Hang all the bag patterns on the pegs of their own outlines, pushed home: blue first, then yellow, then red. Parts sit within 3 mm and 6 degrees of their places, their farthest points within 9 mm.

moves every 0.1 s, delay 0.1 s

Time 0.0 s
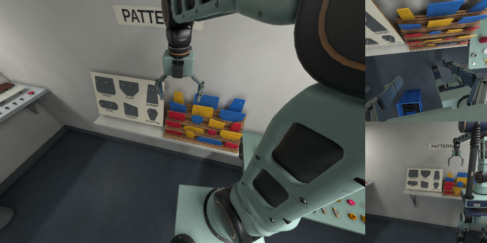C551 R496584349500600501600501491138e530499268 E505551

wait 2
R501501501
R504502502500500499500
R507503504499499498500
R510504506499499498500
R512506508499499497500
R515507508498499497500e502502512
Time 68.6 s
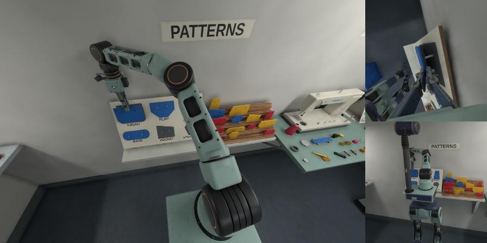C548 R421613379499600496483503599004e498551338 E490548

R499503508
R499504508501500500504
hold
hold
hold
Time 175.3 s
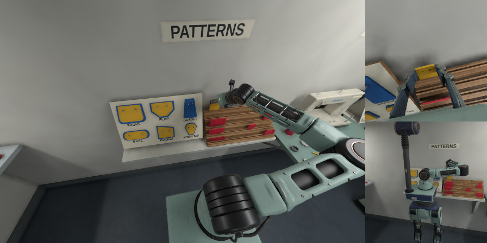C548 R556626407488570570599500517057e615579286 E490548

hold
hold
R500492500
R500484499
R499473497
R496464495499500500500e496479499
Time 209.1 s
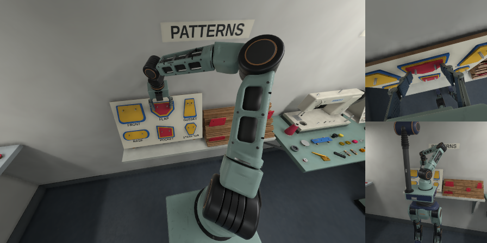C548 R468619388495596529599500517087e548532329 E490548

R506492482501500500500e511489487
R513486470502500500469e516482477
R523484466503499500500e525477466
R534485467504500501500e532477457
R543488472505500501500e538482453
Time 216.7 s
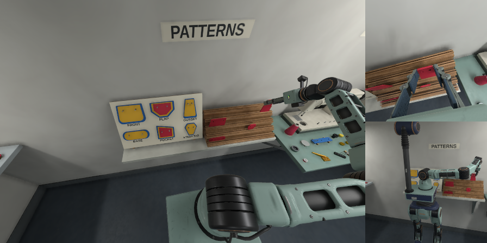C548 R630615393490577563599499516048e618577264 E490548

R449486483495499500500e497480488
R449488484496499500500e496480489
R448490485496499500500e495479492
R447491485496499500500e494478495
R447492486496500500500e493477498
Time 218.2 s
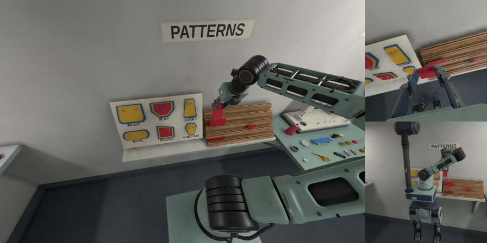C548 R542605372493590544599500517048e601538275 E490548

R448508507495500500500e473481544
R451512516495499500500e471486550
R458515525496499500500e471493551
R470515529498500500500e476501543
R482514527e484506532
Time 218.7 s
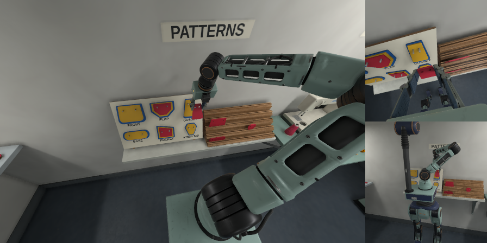C548 R516611380494593535598500517048e585531301 E490548

R492510521
R497506514
R499503508
R500502504
R500501502
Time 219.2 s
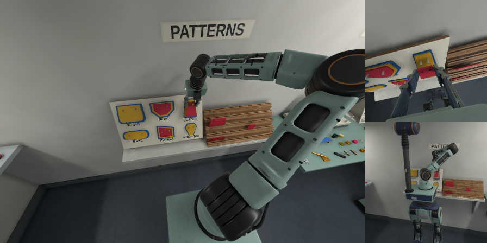C548 R512616389493593535598500517048e582533308 E490548

hold
hold
hold
R500501504498500500500
R499503508496500500500
R499503509
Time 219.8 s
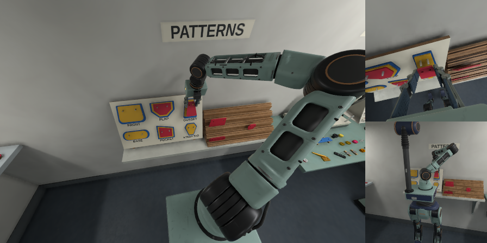C548 R512616391493594534599501517048e581535310 E490548

R499503507
R499503506
R499503508
R499503507
R499502506
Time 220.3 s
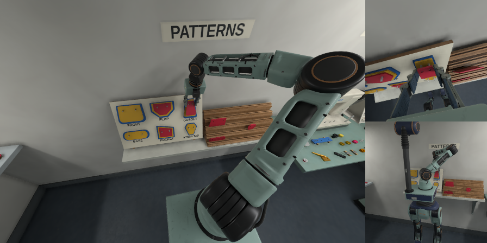C548 R512618394493595532598501517048e580536314 E490548

hold
hold
R500500501
hold
R500500501500500500510
R500500501500500500508
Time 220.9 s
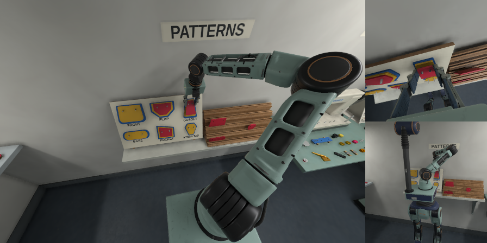C548 R512618396493595532598501517049e580537314 E490548

hold
hold
R500500498
R501497491e506499493
R503495485
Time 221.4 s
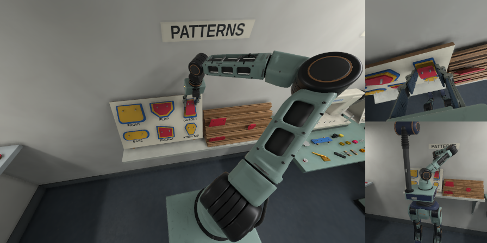C548 R512618394493594532598501517056e581536313 E490548

R503496487
R501498494
hold
hold
R500500500500500500479
hold
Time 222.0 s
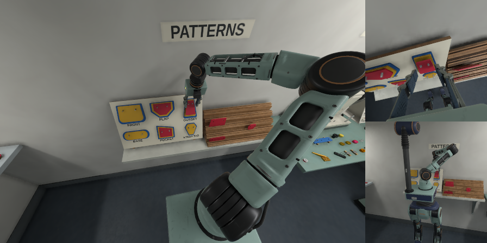C548 R513617391493594532598501517056e582535310 E490548

hold
hold
hold
hold
hold
R499503505
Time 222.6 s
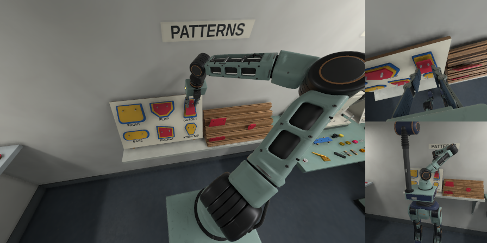C548 R513617391493594532598501517035e582535310 E490548

R498505510
R498506512
R498505512
R498504509
hold
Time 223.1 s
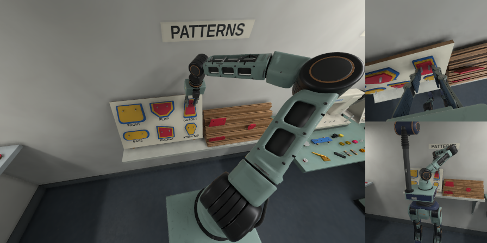C548 R512619395494595532598501517035e580537315 E490548

hold
R500500501501500501538
R501497494e507498491
R505491481e510494482
R510487469e513489472
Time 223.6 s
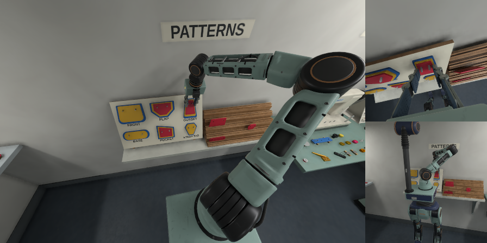C548 R512618392493595532599501517054e582535310 E490548

R518485463502500500500e518488461
R525487460502500500500e524492453
R534492462502500500500
R540496467502500501500
R545500473503500501500
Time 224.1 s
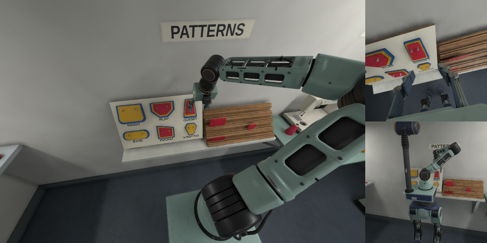C548 R526611373493593536599501517073e595533284 E490548

R547503478503500500500e528521449
R549506482503500500500
R551508485503500500500
R550509488503500500500
R550511489503500501500e514531458
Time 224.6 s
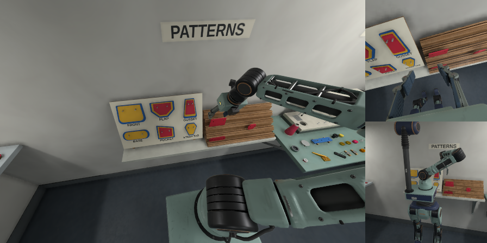C548 R552614362492590543598501518073e607546257 E490548

R551513492504500501500e511533460
R551514494504501500500e507531466
R549515497504501500500e505530472
R549516499504500500500e504530475
R550518500505500500500e502529479
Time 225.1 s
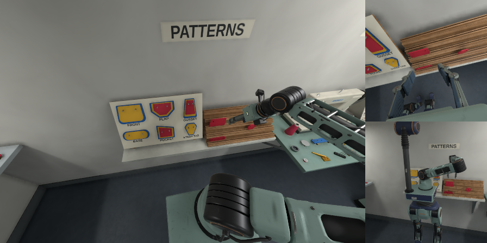C548 R580621359490586550598501518073e612565238 E490548

R548519502505501500500e502529483
R548520504505501500500e503532489
R548522506505501500500e503533493
R546524509506501500500
R542526512507501500500
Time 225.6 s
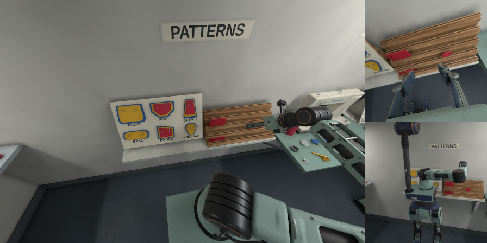C548 R606633361489581558598501517073e613583232 E490548

R540529516507500500500
R535532520507500501500e503537511
R527535526506501501500e503538516
R520536529505501500500
R510530527503501499500
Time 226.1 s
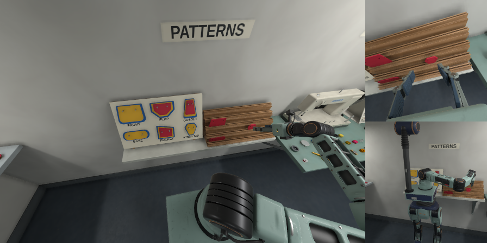C548 R625651372487573567598501517073e615602240 E490548

R503523522
R500515515
R499510510
R499505506
R499502503e499507501
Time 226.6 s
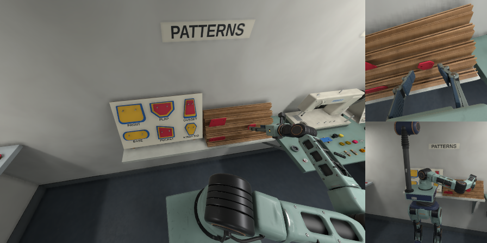C548 R627661380488572568599500517073e616605247 E490548

Re499505500
R500500501
hold
hold
R499503503
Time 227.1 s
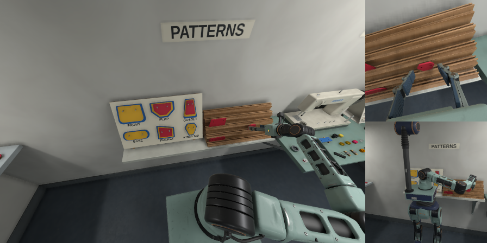C548 R627661381489572568599500517073e616606247 E490548

R499506507
R499509510
R499510510
R498510509
R498508507
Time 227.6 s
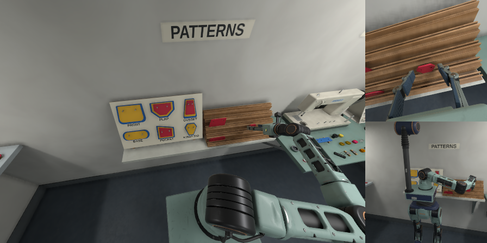C548 R626665385489572568599500517073e616608252 E490548

R499504504
R500502502
hold
hold
R500500500500500500475
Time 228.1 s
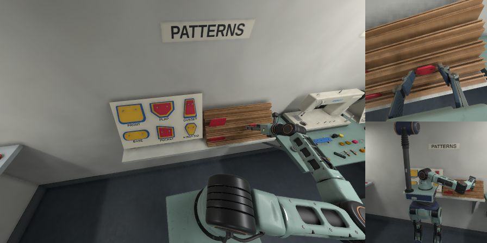C548 R626667387489572568599500517073e616609253 E490548

hold
hold
hold
hold
hold
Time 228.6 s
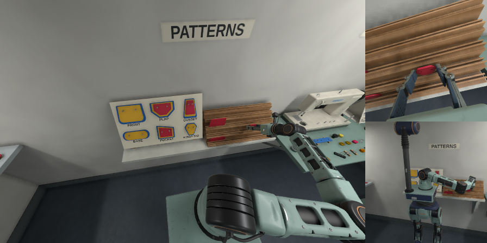C548 R626667387489572568599500517060e616609253 E490548

hold
hold
R500492500
R500483499
R498472498e502488497
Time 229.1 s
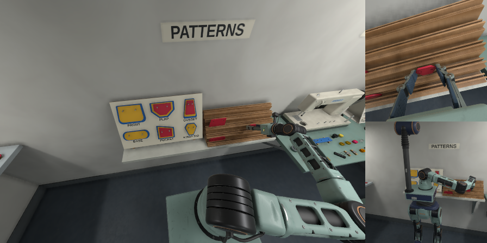C548 R626665387489572568599500517060e616606253 E490548

R494464498
R486457495498500500500
R477456491495500499500e503463496
R467462487492500499500
R459470484491499499500
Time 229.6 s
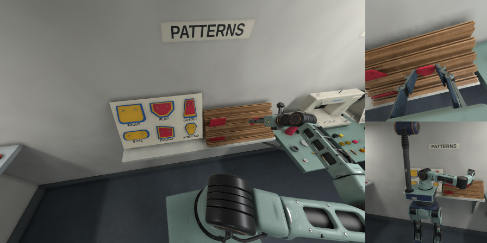C548 R618644384490575565599499516060e618589251 E490548

R453478483491499499500e498463501
R450485482491500499500e497468504
R448490482492500499500e497473505
R448494482493499500500e497477506
R447497483494499500500e496477510
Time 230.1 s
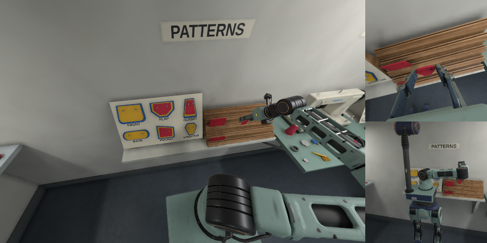C548 R592634374492585552599499516060e616572252 E490548

R447500483494500500500e496478513
R446502484494500500500e496480518
R446504484495499500500e496482521
R446507485495499500500e496484527
R447508486496500500500e495485531
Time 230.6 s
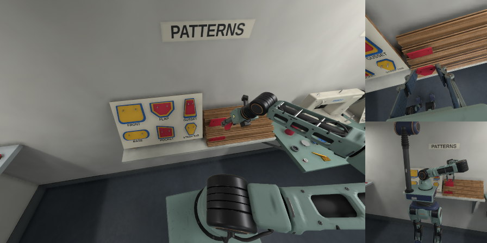C548 R562634365493590544599500516060e614560263 E490548

R448510487496500500500e493486537
R448512488497500500500e491489543
R448516491497500500500e488492550
R449519495497500500500e484496557
R453522505e480503561
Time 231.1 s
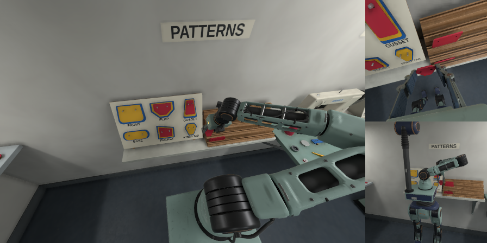C548 R533642359495592538599499516060e607554289 E490548

R459525514499499501500e477510559
R470523521499499501500e479514548
R481519524e484515535
R491512520e491511520
R496507514e496508510
